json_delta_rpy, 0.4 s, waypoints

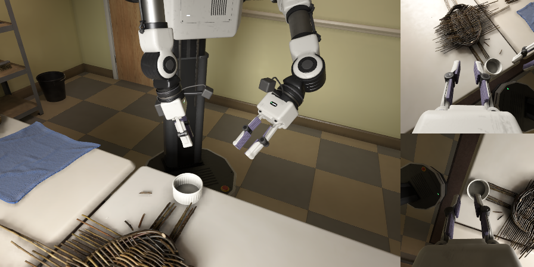R 546 -202 180, 12 30 -95, 93 -37 0, 30. L 715 -118 251, 17 -72 -67, -97 -23 0, 30. Camera 1154 -412 628, -77 31 -56, 35 94 4

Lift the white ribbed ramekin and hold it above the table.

{"right": {"position": {"x": 0.5, "y": -0.1, "z": -98.2}}, "left": {"position": {"x": 0.3, "y": -0.2, "z": -97.7}}}
